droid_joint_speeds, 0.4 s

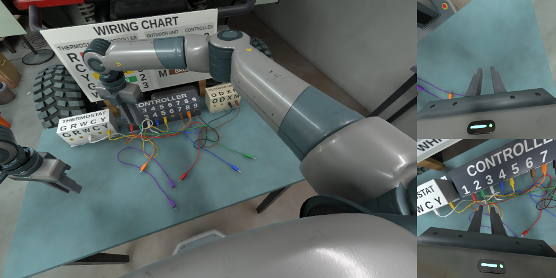R joints 86 0 -92 71 -94 87 -79, 641 108 120, 1 0 -100, -50 -87 0, 22. L joints 86 66 -103 129 -102 78 43, 448 335 79, 0 0 -100, 37 93 0, 25. Torso joints 719. Base. Camera 125 -20 633, 55 -19 -82, -32 -95 0

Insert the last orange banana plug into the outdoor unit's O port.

[-0.06, 0.05, 0.01, 0.30, -0.08, 0.03, 2.13, 0.82, 0.00, 0.00, 0.00, 0.00, 0.00, 0.00, 0.00, 0.81, 0.000, 0.000, 0.000, 0.000]
